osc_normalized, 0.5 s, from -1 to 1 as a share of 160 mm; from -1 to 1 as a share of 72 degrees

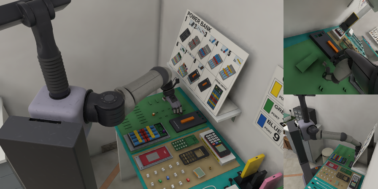R 478 -404 17, 7 -9 -99, -80 -60 0, 11, tips 14 23 90, 14 56 91, 5 36 62, -8 34 55. Base. Camera -538 -363 1052, 73 11 -67, 15 -99 0

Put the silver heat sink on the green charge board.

[0.020, -0.052, -0.103, -0.010, -0.005, -0.007, 0.72, 0.000, 0.000, 0.000, 0.000, 0.000, 0.000, 0.000, 0.000, 0.000, 0.000, 0.000, 0.000, 0.000, 0.000, 0.000]
